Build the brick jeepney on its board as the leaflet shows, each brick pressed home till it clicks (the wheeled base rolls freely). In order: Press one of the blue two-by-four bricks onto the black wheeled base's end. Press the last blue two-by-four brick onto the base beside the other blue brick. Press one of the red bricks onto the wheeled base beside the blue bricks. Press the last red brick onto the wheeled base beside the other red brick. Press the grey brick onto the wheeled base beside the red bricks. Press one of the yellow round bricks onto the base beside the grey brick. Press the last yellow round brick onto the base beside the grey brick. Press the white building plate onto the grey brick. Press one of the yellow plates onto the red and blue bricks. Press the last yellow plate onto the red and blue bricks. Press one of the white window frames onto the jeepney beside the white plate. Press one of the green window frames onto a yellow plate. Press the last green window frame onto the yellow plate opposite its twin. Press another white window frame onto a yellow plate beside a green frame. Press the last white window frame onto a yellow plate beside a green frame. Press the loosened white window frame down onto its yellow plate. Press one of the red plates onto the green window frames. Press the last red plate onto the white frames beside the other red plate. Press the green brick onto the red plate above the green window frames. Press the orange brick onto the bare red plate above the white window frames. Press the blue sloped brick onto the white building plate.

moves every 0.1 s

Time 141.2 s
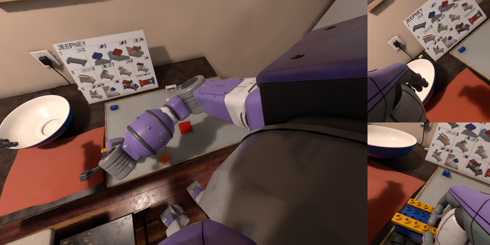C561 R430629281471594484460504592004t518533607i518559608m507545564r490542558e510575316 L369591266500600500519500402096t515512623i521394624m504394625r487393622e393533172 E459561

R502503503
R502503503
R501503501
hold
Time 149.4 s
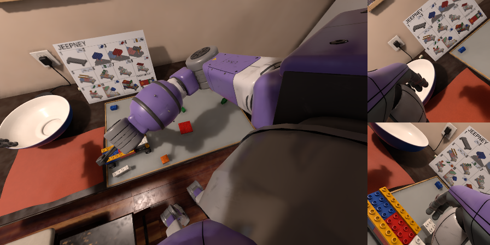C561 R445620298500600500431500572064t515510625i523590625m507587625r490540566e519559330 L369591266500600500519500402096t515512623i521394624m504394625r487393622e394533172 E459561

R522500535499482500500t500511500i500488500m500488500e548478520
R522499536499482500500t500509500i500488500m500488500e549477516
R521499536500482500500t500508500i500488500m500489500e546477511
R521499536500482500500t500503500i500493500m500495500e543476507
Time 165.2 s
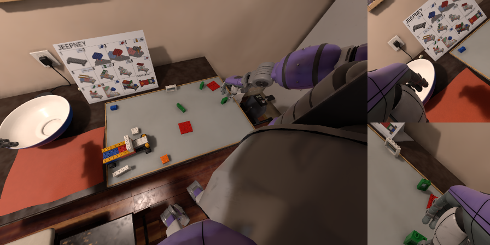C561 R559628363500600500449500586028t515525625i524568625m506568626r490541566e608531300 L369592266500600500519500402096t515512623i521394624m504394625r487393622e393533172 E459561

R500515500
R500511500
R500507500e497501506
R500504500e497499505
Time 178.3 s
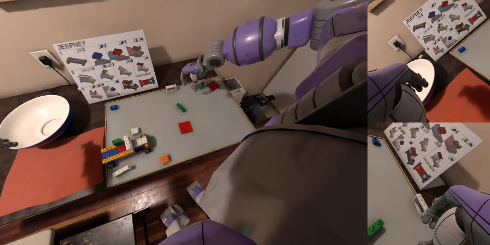C561 R509617373500600500420500561029t515525625i524569625m507568626r490540566e583530327 L369591266500600500519500402096t515512623i521394624m504394625r487393622e394533172 E459561

R534506535500493500500
R534507535500493499500e499507500
R531508531500493500500e497511501
R529510527500494500500
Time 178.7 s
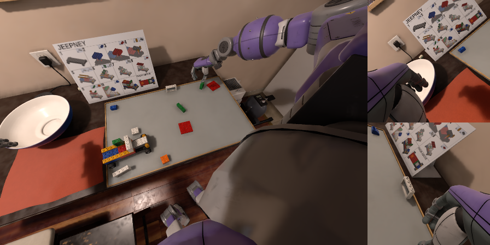C561 R523620387500600500415500553029t515525625i524569625m507568626r490540566e583532327 L369591266500600500519500402096t515512623i521394624m504394625r487393622e393533172 E459561

R521510522501495500500
R515513516500496500500
R509509509
R504504504
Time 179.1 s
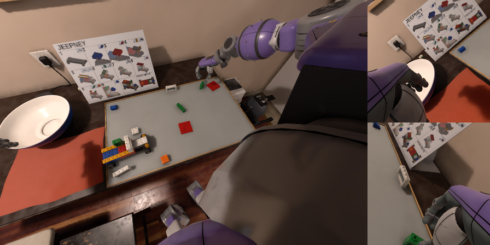C561 R529624393500600499413500549029t515525625i524569625m507568626r490540566e580537328 L369591266500600500519500402096t515512623i521394624m504394625r487393622e394533172 E459561

hold
hold
hold
hold
R500511500
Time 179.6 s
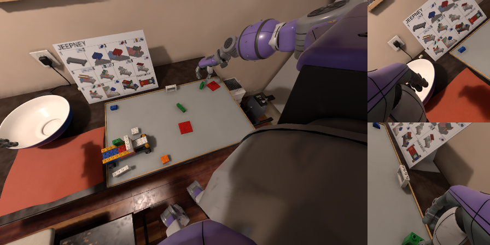C561 R529624393500600500413500549029t515525625i524569625m507568626r490540566e579537328 L369591266500600500519500402096t515512623i521394624m504394625r487393622e393533172 E459561

R500520500501499500500
R500521500
R500515500
R500511500
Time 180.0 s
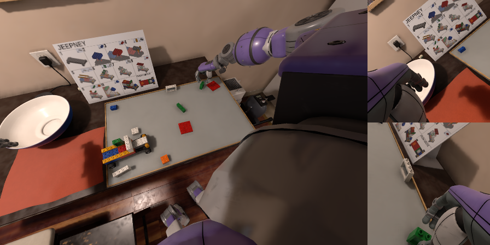C561 R529632393500600500412500548029t515525625i524569625m507568626r490540566e576542329 L369591266500600500519500402096t515512623i521394624m504394625r487393622e393533172 E459561

R500508500
hold
hold
hold
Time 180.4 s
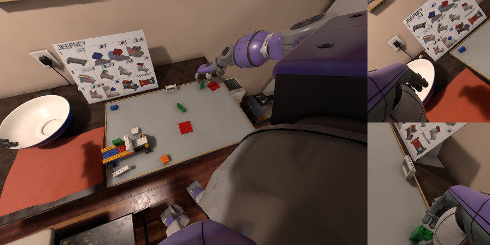C561 R529634393500600501412500548029t515525625i524569625m507568626r490540566e576543329 L369591266500600500519500402096t515512623i521394624m504394625r487393622e393533172 E459561

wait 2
Rt500506500i500495500m500494500
hold
Rt500506500i500495500m500494500
Rt500505500i500495500m500494500
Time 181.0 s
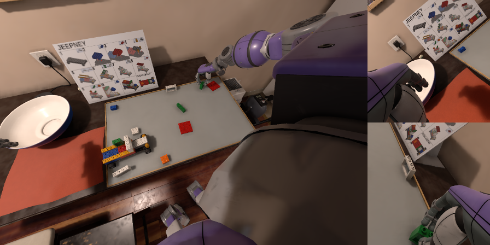C561 R529634393500600501412500548017t515531625i524563626m507562626r490540566e576543329 L369591266500600500519500402096t515512623i521394624m504394625r487393622e393533172 E459561

Rt500505500i500495500m500494500
Rt500505500i500494500m499494500
Rt500503499i500499500m499497499
Rt501509497i499497498m499495497r500500499
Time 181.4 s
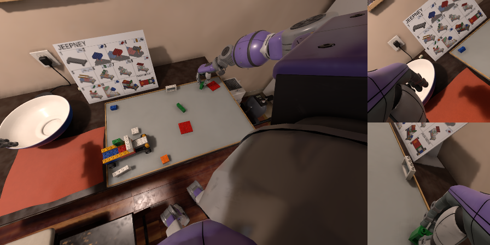C561 R528634393500600501412500548013t515532625i524560626m506559627r490540566e576543329 L369591266500600500519500402096t515512623i521394624m504394625r487393622e394533172 E459561

Rt502516494i499494497m500493495r500500497
Rt502520493i499492497m500491495
R500497500r500500497
R500492500t501518494r500500497
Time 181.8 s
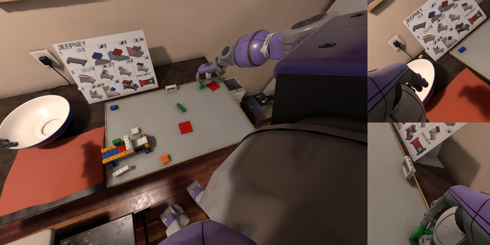C561 R529633393500600501412500548011t515534624i524560625m507559625r490540562e576542329 L369591266500600500519500402096t515512623i521394624m504394625r487393622e393533172 E459561

R500485500
R500480500r500500497
R500482501
R500491500r500501497
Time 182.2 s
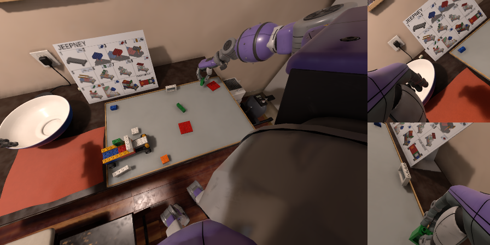C561 R528626393500600501412500548011t515534624i524560625m507559625r490541559e579538328 L369591266500600500519500402096t515512623i521394624m504394625r487393622e393533172 E459561

hold
hold
Rr500501498
R494498494499501500500
R485494483500503500500
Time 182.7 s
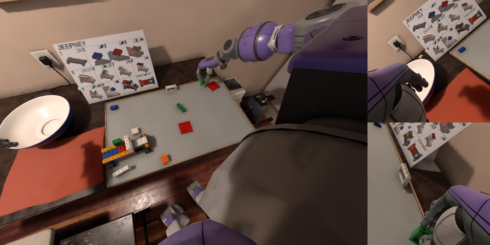C561 R528626392500600500413500549011t515534624i524560625m507559625r490542556e579538328 L369591266500600500519500402096t515512623i521394624m504394625r487393622e393533172 E459561

R478491474500504500500
R475490469500505500500
R473489468500505500500
R471489467500505500500
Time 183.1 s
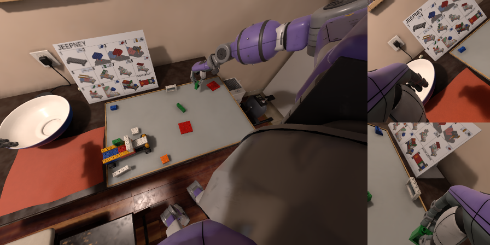C561 R518621380500600501416500554011t515534624i524560625m507559625r490542556e584532326 L369591266500600500519500402096t515512623i521394624m504394625r487393622e393533172 E459561

R471489467499505500500
R470488465499506500500
R467487462500507500500
R466487462500507501500e493500505
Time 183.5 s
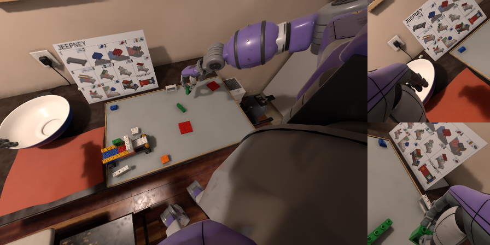C561 R505616364500600500421500561011t515534624i524560625m507559625r490542556e585532325 L369591266500600500519500402096t515512623i521394624m504394625r487393622e393533172 E459561

R464486461500507501500e487499509
R465486461500506500500
R465487460500506500500
R466487460500507500500
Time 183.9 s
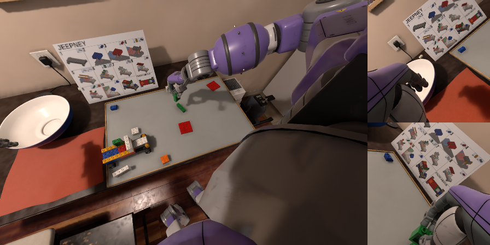C561 R490611348500600501427499568011t515534624i524560625m507559625r490542556e578533330 L369591266500600500519500402096t515512623i521394624m504394625r487393622e393533172 E459561

R465486459500507500500e463505517
R466487460499506500500e458504517
R465487459499506500500e450505516
R466487460500506500500e446506513
